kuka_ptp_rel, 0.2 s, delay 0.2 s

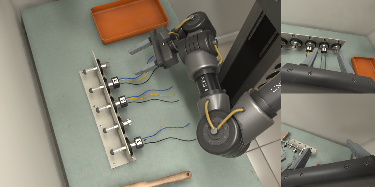R joints 118 -19 118 111 84 -20 -31, 610 -273 352, 60 32 -73, 50 -86 3, 110. L joints 56 15 -99 123 -24 -99 -64, 454 7 149, 82 -16 -55, -19 -98 0, 60. Torso joints 817. Camera 663 456 1016, -19 -36 -91, -92 40 3

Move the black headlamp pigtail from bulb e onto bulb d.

END
